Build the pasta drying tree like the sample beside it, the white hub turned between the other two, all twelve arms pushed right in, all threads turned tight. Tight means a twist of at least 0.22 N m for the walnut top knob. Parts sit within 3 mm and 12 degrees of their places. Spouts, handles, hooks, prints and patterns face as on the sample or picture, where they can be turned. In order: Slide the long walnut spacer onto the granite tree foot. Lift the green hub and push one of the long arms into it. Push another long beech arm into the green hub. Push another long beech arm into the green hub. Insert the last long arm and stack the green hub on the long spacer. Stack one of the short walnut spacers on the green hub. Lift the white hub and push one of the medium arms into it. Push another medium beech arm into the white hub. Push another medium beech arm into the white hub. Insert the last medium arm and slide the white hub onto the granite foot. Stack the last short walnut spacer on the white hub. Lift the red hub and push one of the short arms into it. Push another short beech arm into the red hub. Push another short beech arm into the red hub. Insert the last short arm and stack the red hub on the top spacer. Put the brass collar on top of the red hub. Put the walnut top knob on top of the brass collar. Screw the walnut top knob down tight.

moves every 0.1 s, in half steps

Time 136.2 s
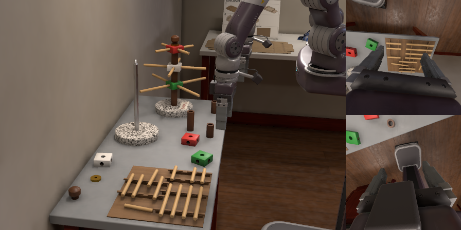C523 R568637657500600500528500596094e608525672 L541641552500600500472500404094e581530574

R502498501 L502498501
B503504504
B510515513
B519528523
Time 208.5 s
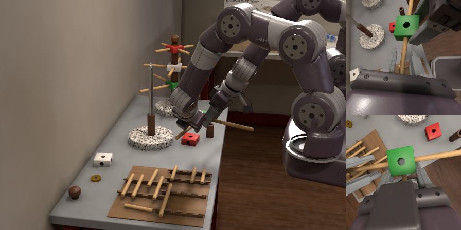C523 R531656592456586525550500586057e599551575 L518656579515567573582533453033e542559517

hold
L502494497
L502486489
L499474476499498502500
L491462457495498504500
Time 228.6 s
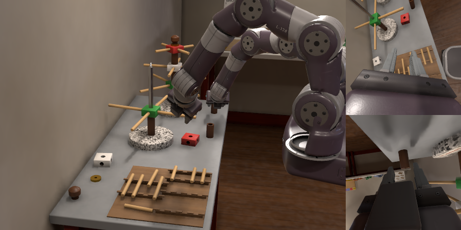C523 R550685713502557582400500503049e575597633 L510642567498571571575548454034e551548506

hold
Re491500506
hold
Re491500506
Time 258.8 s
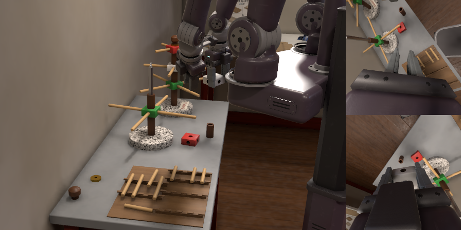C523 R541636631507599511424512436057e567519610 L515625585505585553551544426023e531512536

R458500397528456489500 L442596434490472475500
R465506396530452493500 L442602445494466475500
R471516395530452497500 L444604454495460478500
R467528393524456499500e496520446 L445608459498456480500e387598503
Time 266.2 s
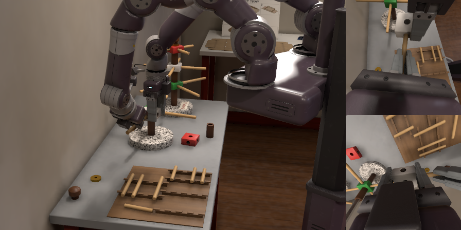C523 R489649582500600501462501408057e540545585 L476649565519567572591515461010e485544522

L507500511
L508498517
L511498521
L511498523
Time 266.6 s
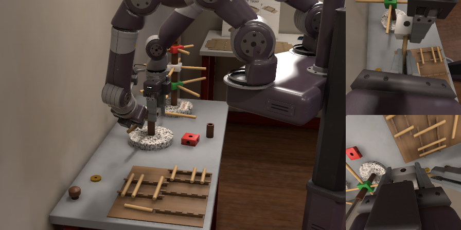C523 R489649582500600501462501408057e540545585 L476649567519567572591515462010e485544523

L513498525
L514498527503502499500
hold
L509498515503500499500
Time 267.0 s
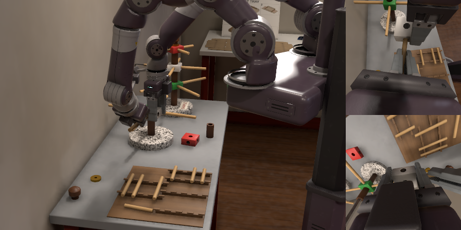C523 R489649583501600502461502408057e540545585 L477649569520568571591515461010e485543525

L508496503500494500500
Re499504497 L505494491497490501523e499488497
L504496493497494501500
hold
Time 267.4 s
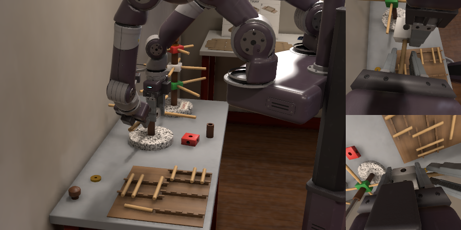C523 R488649581500600500463500407057e540545585 L477648567516569570592515464033e486541525

hold
L503496499
L503488492
L502474482499498502500
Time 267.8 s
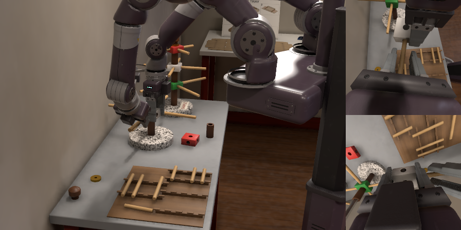C523 R488649581500600500463500407057e540545585 L477647566516569570592515464033e486541524

L497454463491498504500
L494440449485498505500
L493444454482498506500
L496460465485498505500
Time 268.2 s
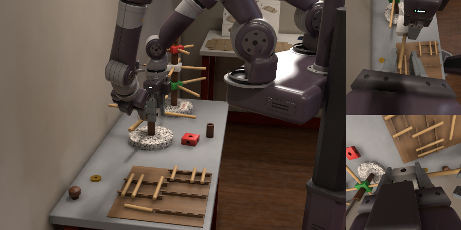C523 R488649581500600500463500407057e540545585 L475636557511577563592515465033e491528520

L498478480491500504500
hold
hold
hold
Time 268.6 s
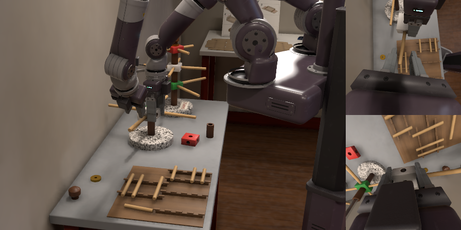C523 R488649581500600500463500407057e540545585 L475635555511578561592515464033e493524519

hold
R502496504500518500500 L510516499501498498500
R502492508500540500500 L517538499502496497500
R499490513500568500500 L527568498503492492500
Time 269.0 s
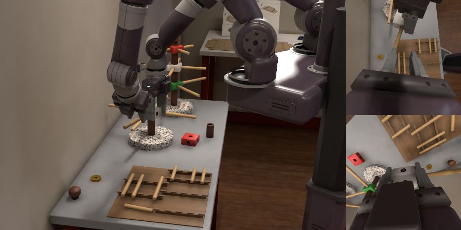C523 R488648582500600500445500417057e540545585 L477641555511577562593514466033e492528519

R496488518500592500500 L535592496504490490490
R495486520500604500500 L541606495505488491500
R495486523500606500500 L541608495505486491500
R498486522500606500500 L544608494504486490500
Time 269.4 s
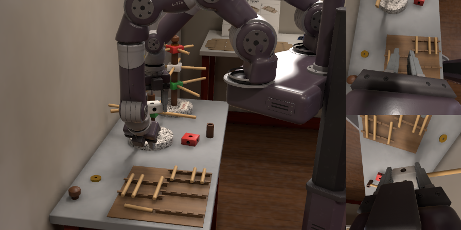C523 R486645587500600500402500479057e540544588 L485664554512574566597507475023e485549516

R498486522500608500500 L542608493504488490500
R497486524502608501500 L539604494505488491500
R494486525502608501500 L534596495504490493500
R495484523500608500500 L523570498500492496500
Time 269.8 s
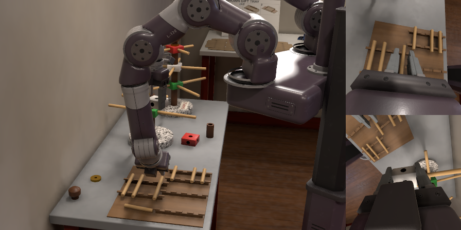C523 R485643592500600501417499556057e540543590 L492685553512570570598501482023e484573513

R497484524500608500500 L513544498499496497500
R499486525499608502500 L506520499
R497488524499608502500
R497486524500606500500
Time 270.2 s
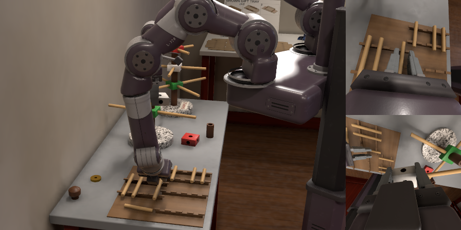C523 R484640597499600500484500599057e540542593 L493689553512570570599500483023e484579512

R499486525500600500500
R500488519500578500500
R502492513500554500500
R501496506500528500500
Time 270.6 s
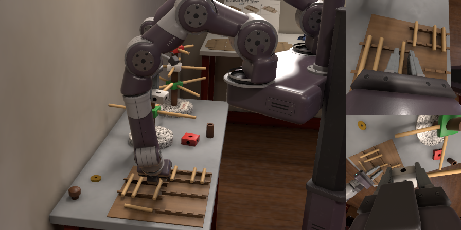C523 R483638601500600500533500594057e540541596 L493689553512571570599500483023e484579512

hold
hold
hold
hold
L503506502
